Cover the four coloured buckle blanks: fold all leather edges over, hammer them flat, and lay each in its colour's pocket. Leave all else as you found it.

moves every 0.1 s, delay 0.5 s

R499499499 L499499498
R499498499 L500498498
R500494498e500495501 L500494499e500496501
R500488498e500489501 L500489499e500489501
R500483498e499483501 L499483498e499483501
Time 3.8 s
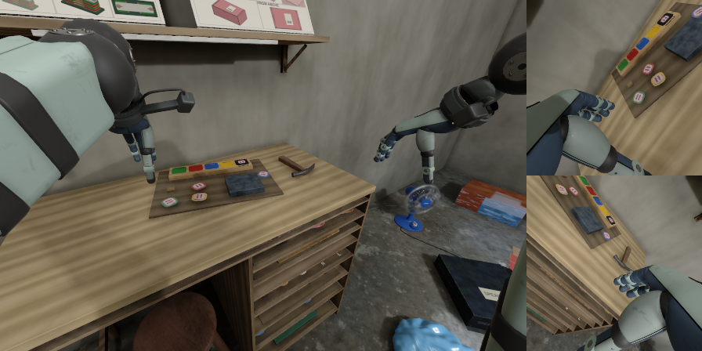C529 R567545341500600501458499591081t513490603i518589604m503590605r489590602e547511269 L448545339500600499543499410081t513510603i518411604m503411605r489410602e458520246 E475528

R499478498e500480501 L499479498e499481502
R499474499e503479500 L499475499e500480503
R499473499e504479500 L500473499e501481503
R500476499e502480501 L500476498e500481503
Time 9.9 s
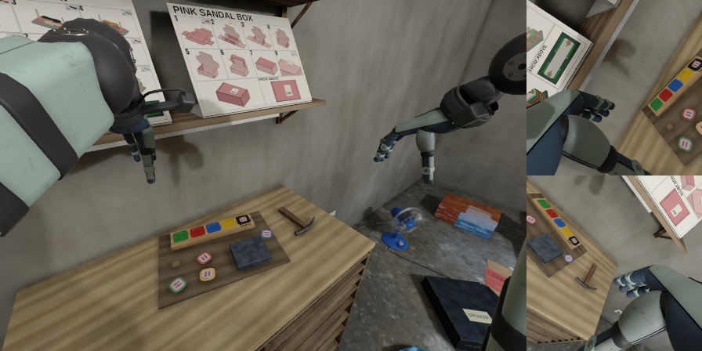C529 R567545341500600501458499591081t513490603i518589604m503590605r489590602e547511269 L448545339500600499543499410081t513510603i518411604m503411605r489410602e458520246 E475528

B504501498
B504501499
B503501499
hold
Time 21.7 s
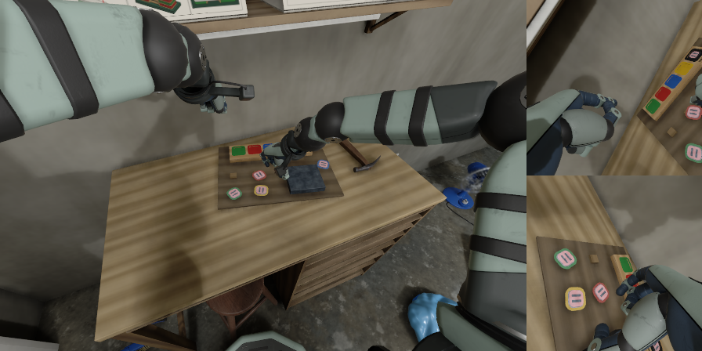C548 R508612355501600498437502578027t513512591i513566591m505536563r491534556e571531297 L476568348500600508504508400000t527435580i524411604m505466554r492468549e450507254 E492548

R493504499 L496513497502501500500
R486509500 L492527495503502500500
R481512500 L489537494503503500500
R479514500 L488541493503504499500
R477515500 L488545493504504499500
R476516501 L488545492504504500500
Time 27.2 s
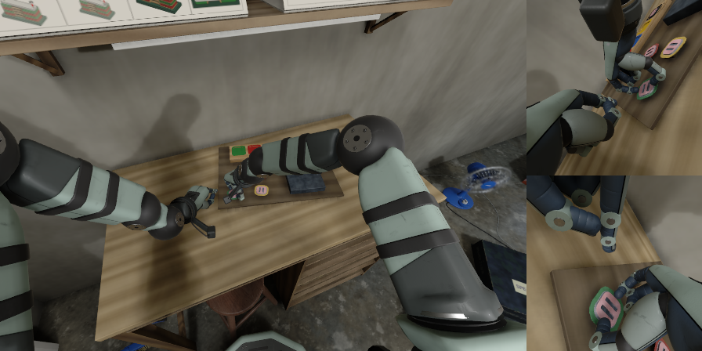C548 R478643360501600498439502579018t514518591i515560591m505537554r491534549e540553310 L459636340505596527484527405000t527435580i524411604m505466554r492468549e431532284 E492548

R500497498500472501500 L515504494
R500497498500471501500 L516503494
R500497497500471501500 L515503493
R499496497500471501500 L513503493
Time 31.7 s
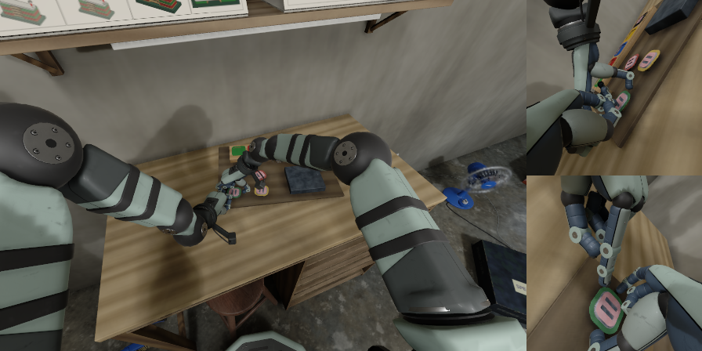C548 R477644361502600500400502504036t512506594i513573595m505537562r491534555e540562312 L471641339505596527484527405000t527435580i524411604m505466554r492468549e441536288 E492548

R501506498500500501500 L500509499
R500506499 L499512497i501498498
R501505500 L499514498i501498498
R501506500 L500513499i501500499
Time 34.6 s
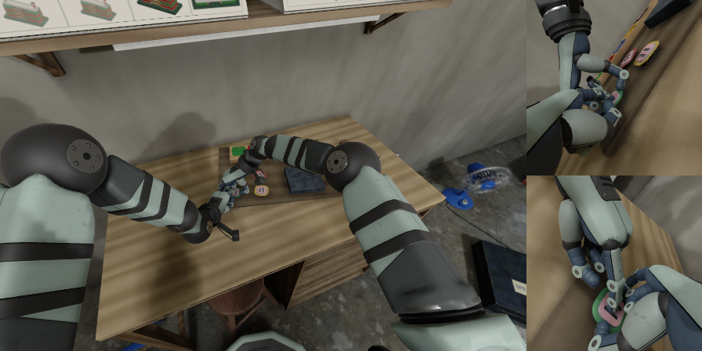C548 R477644361504599489400505505022t513515591i514562591m505537554r491535548e538567313 L472648346506595531484532406000t527435580i525404600m505466554r492468549e441545294 E492548

R500500500500500496500t500507499i500496500 Li499517505
R500500500500500497500t500503499i500497499 Li499517505
R501500500499500498500t500497501i500501501m500500505r500499505
Rt500496501 L500510497
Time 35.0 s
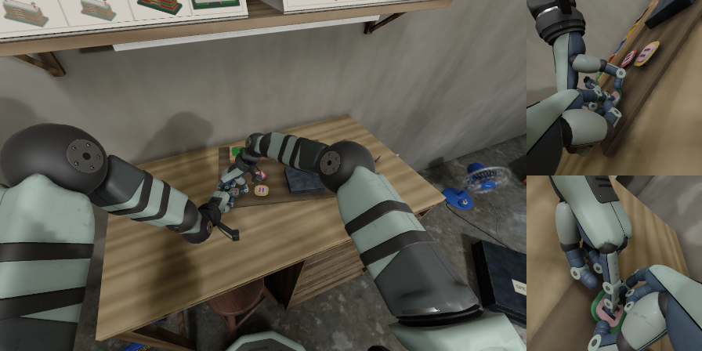C548 R477644361511599489401511505020t514517590i514561590m505537555r491535549e534567313 L472648346506595531484532407000t527435580i525405601m505466554r492468549e441545294 E492548

R501501500500500501500i500502501m500500505r500499505 Li499517504
R501502500501500505500m500500504r500500503
R501502500501500509500
R502501500500500508500r500500501
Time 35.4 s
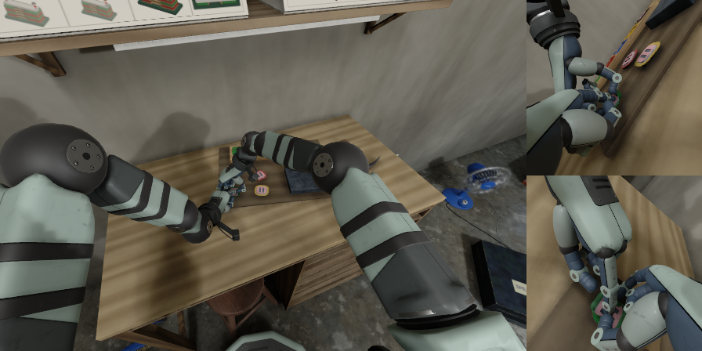C548 R477643361515598489401515505013t514522590i514559591m505537555r491535549e532567312 L472648346507595532484532407000t527435580i525406602m505466554r492468549e441545294 E492548

Rt499498500i499501500 L500507497i498517504
R500500500500500502500t499493501i499505500 L499492497
R500497500t497490501i499506500 L499477496i499517504
R501493499t497490501 L499473493i499514503
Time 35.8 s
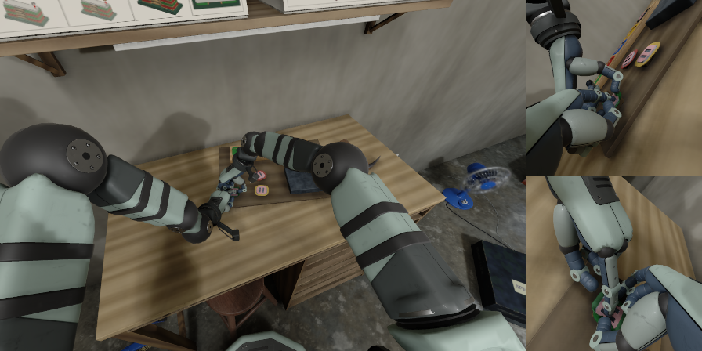C548 R477644361509599489401510505017t514519590i514561592m505536562r491534555e535567313 L472648346506595531484532407000t527435580i525406601m505466554r492468549e441545294 E492548

R501490497500500500500t499496500 L498477490i500496500
R501488498t501501500 L488486486i500490498
R500489498 L480494485i500489498
R499493499 L484499490500500500500i501491497
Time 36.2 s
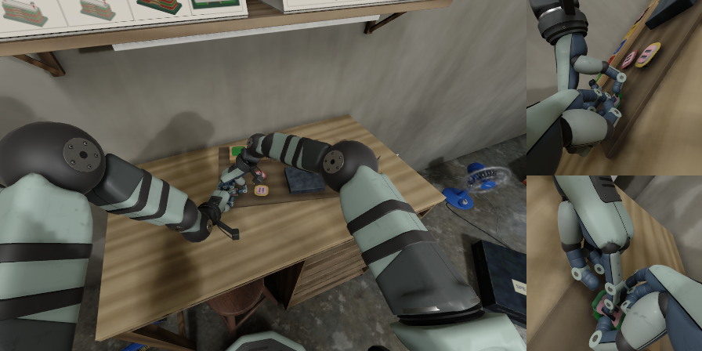C548 R477643360505599489400506505024t513514591i513565592m505537563r491534556e537566312 L471644345505596528484529406000t527435580i523420605m505466554r492468549e441540290 E492548

L493500496i501493498
R501500499
hold
hold
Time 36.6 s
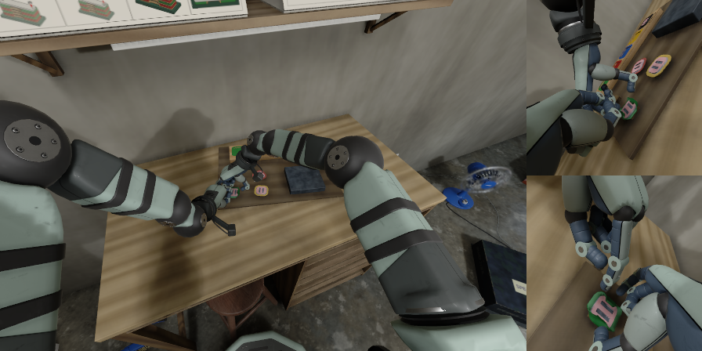C548 R477639360505599489400505505028t513511591i513567592m505537563r491534556e538563312 L467637340505596527483528405000t527435580i523414604m505466554r492468549e436533286 E492548

hold
hold
hold
hold
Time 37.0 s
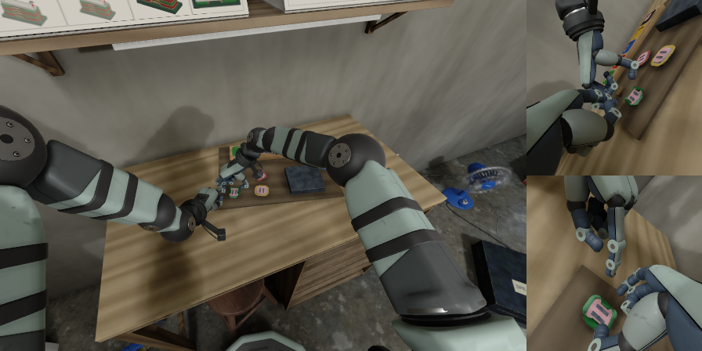C548 R477639360505599489400506505028t513512591i513567592m505537563r491534556e538563312 L465638339505596527484528405000t527435580i524408602m505466554r492468549e435533285 E492548

R501499499500511500500t500497501i500503501 L499502500500509500500
R501499499501522500500t500495503i500505503 L498503502500519500500
R501499499501526500500t500495503e515489500 L495502505500523500500
R500499498501526500500 L493501507501523500500
R501499499501526500500 L492501509501523500500
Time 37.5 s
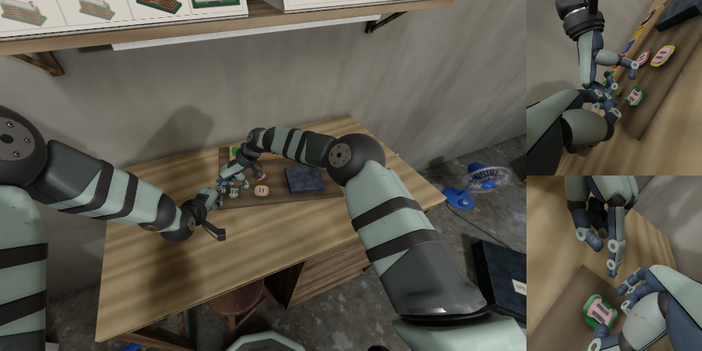C548 R477639360505599489400506505028t513512591i513567592m505537563r491534556e538563312 L465638339505596527484528405000t527435580i524407602m505466554r492468549e435533285 E492548

R502499499501526500500 L491500511500524500500
R502499499501526500500 L491501512500524500500
R501499499501526500500 L491501513500523500500
R501499499501526500500 L492501514500523501500
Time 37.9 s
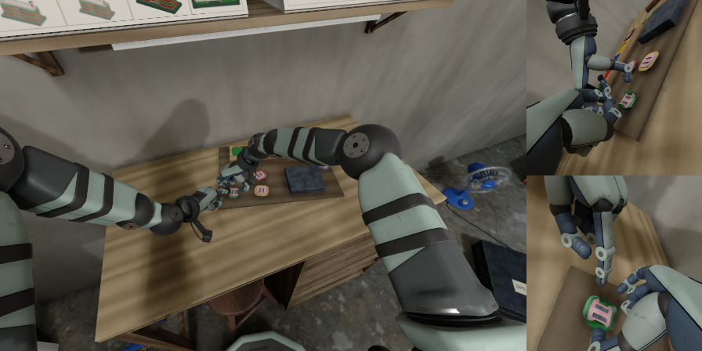C548 R477639360501599489408505539035t513507594i513572595m505537563r491534556e544557312 L464639341513596524457528414000t527435580i524407602m505466554r492468549e425537285 E492548

R501499499501526500500 L494500515500523501500
R501499499501526501500 L496501514500523500500
R501499499501526501500 L498501514500523500500
R501499499500526500500 L499501515500523500500
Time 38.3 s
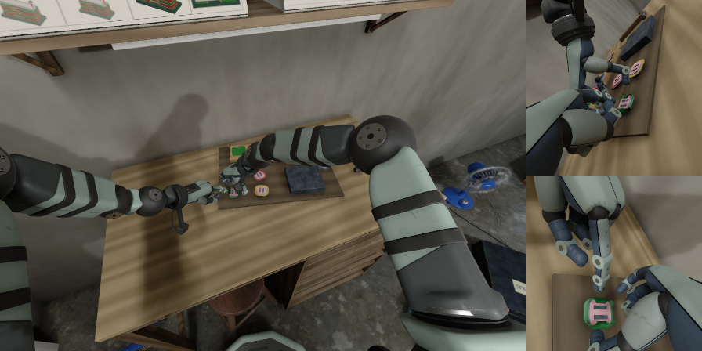C548 R477638361496599490429504571036t513506594i513572595m505537563r491534556e545553311 L460639346521596519430528434000t527435580i524407602m505466554r492468549e419544286 E492548

R501499498500526500500 L501500516500523500500
R501499499501525500500 L502501515500522500500e502561509
R501499499501524500500 L502501514501520501500e510563506
R501499499500517500500 L499500508500513501500e512546504
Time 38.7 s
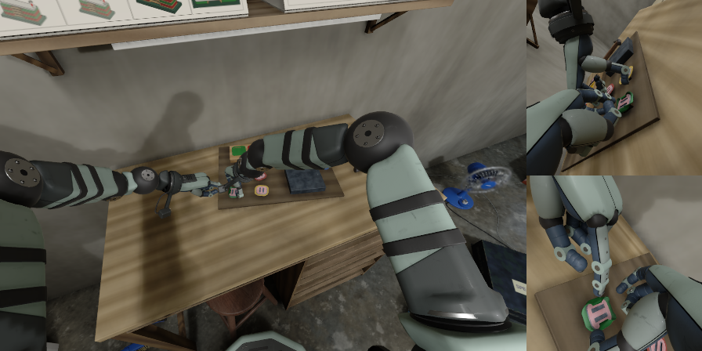C548 R477638361492599494461502592036t513506594i513572595m505537563r491534556e541552309 L458640353525596511412528461000t527435580i524407602m505466554r492468549e418555291 E492548

R501499498500507500500
L501497499500501500500
hold
R501500499
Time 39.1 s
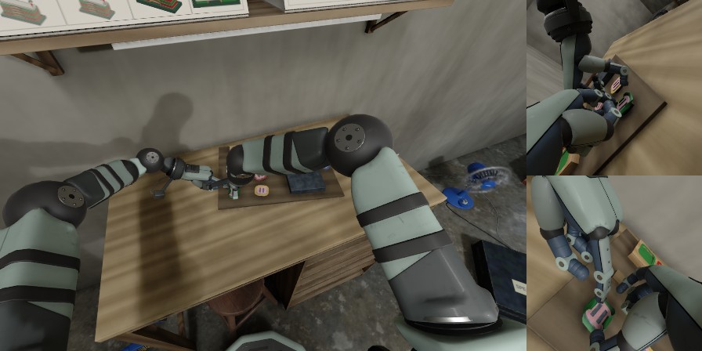C548 R477638361490599498497502600036t513506594i513572595m505537563r491534556e533552308 L459640359528596503404528492000t527435580i524407602m505466554r492468549e420577294 E492548

hold
hold
L502499497
L503498497
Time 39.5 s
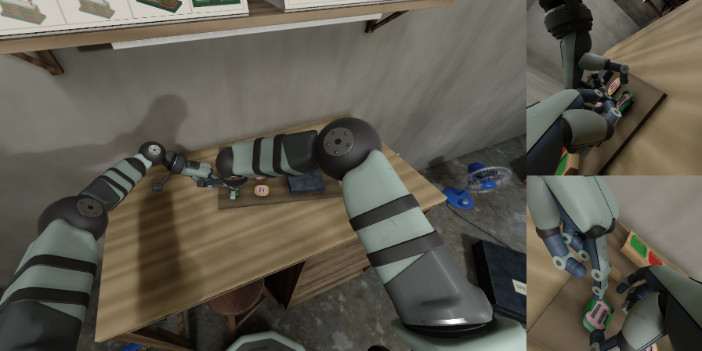C548 R477638360489599498503502600036t513506594i513572595m505537563r491534556e531553307 L458640361528596501404528496000t527435580i524407602m505466554r492468549e421582295 E492548

L502498497
hold
hold
R501507499500501500500 L509504498
